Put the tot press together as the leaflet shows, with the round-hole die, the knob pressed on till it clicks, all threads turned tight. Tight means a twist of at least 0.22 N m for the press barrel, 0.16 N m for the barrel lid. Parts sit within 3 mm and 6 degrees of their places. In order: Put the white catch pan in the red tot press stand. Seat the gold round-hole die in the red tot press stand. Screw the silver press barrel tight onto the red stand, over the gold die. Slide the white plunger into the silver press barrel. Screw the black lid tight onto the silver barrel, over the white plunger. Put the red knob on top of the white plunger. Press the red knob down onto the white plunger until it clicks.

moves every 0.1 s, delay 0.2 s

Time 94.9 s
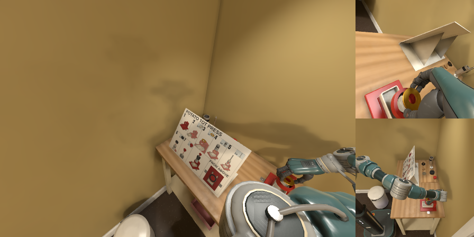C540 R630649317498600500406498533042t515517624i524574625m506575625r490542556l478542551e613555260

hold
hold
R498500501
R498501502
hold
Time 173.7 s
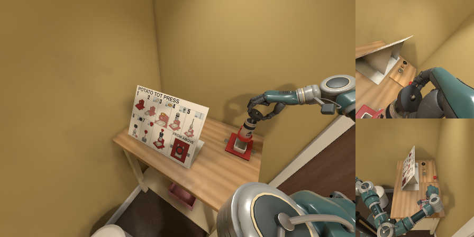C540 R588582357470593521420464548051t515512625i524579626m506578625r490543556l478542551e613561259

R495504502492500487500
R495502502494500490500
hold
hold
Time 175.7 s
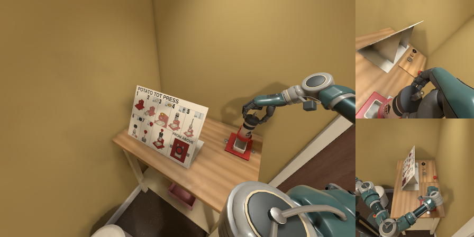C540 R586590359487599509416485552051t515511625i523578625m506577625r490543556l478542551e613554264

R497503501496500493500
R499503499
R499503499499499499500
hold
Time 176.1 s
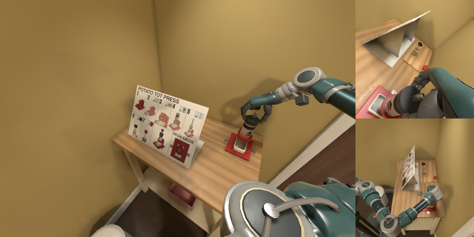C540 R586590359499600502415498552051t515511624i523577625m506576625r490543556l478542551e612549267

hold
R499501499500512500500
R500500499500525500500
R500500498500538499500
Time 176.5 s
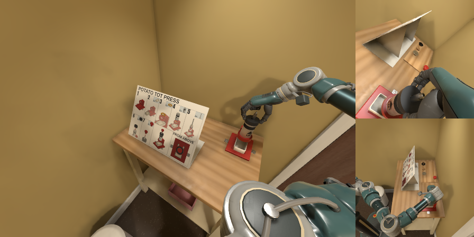C540 R586590359498600502418498557051t514511624i524577625m506577625r490543556l478542551e612548266

R500500498500546499500e492456473
R499500498501545499500t503523497
R499501498501540500500
R499501498500537500500
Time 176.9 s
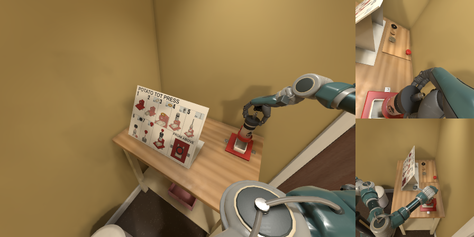C540 R587591358500600502457498590051t513512624i524579625m506578625r490543556l478542551e611539257

R499501498499535500500
R498501498499533499500t503520497i498488499m500489498e471452518
R498501498500533499500e486480515
R498502498500537500500e506509514
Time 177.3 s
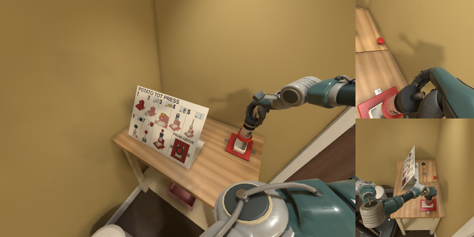C540 R587591358501600502514498599051t514514624i524580625m506579625r490543556l478542551e598510258

R499501498500543500500e517527520
R499501499500549499500e509519534
R499501499499552499500
R499501499499553499500
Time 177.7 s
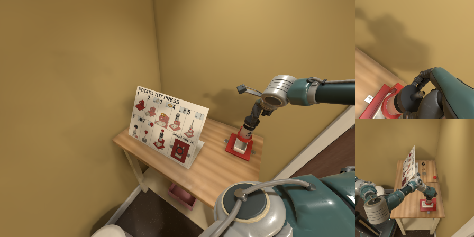C540 R587591358501600502567498574051t515513624i523580625m506578625r490543556l478542551e600515266

R500501499500554499500
R500501498500554499500
R500501498499554499500e486508546
R500501498499553499500e481503542
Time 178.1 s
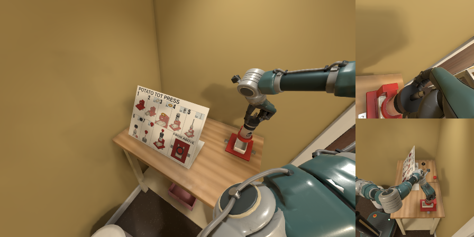C540 R587591357502600501600498507051t515512624i523579625m506578625r490543556l478542551e597516285

R500501498499553499500e472491538
R500501497499551499500e464483534
R501501497500546499500t501523497i499491499m500492498e461481530
R501500498500532500500e471488521
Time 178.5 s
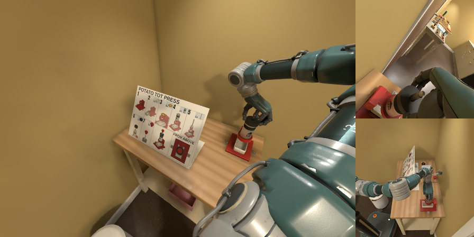C540 R587591357501600498578498437051t515511624i523578625m506576625r490543556l478542551e586512300

R501500498500515500500
hold
hold
R500500498500500500500t503516498i500494499m500494499
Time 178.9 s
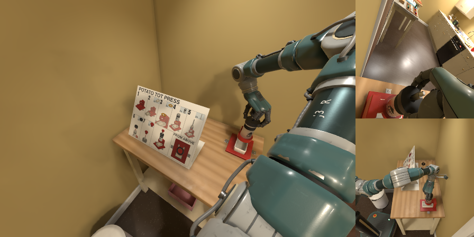C540 R586591357500600499557499418051t513511624i523577625m506577625r490543556l478542551e578508305

R499500499501499500500t501505500i500498500m500498500
Rt500499500i500501500m500501500
R500500499501497501500t500498500i499501500m500501500
R500500500500487501500t500498500i500502500m500502500
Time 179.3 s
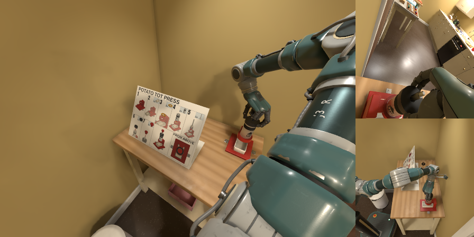C540 R586591358501600500558499418053t513510624i523578625m506578626r490543556l478542551e578508305

R500500500500475501500t500498500i500503500m500503500
R500500499500462501500t500495500i500507500m500508500r500499502l500499501
R499500499500452500500t501495500i500508500m500511500r500497503l501498503
R499499498500448500500t501497500r500499503l501498506
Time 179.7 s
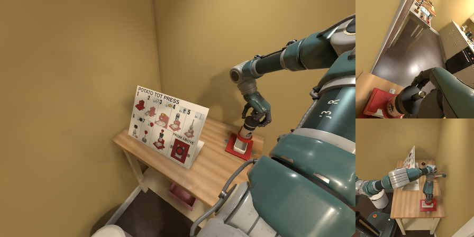C540 R586592358500600500576500435058t513508624i523581625m506581626r490543556l478542551e579507302

R499499498500447501500t501499500m500504500r500499506l500499503e511489466
R499499498500447501500m500499500r500499505l500500502
R498499499500448501500t501501500r500500504l500500502
R498499499500448501500r500500502
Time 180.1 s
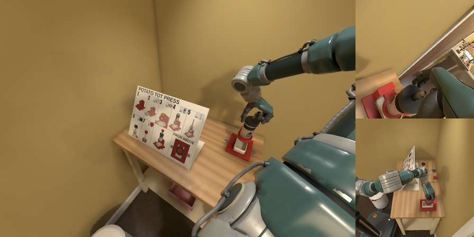C540 R586592358500600500599500515070t514504624i523588625m506590626r490541562l478540555e584501286

R499500499500448500500r500500502
R499500498500450500500l500500502
R498499499500453501500r500500502
R499499500500457501500r500500501
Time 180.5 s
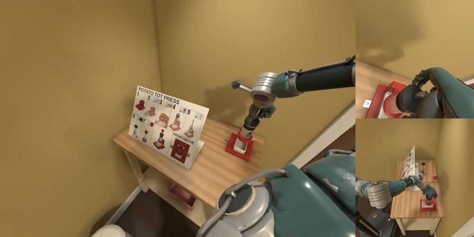C540 R586592358500600500569500572069t515505624i523588625m506589626r490540565l478540557e590502272

R500499500501462500500e525532477
R499499501501464500500l501499501e536554477
R499499500500464500500e535564484
R499500500500462499500
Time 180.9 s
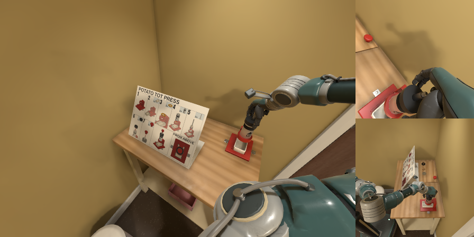C540 R586592358499600500510500600068t515505624i523588625m506589626r490540566l478540559e602516257

R498499500500461499500
R498499500500457499500
R499499501499453500500
R499500501499453500500
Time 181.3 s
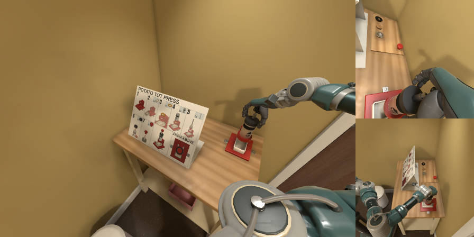C540 R586591358500600500455500589068t515505624i523588625m506589626r490540566l479539560e611539257

R498500501500458500500
R498500500500472500500
hold
R499499498500498499500
